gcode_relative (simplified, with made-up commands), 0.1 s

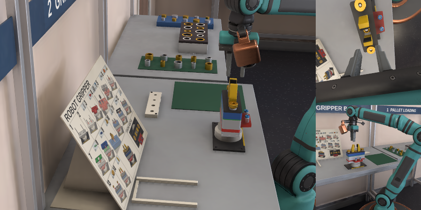R 355 128 237, 0 0 -100, -99 17 0, 30. Camera 729 1506 798, -9 -90 -43, -100 9 3

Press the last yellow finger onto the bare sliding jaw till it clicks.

G91 G1 X0.2 Y0.2 Z5.9
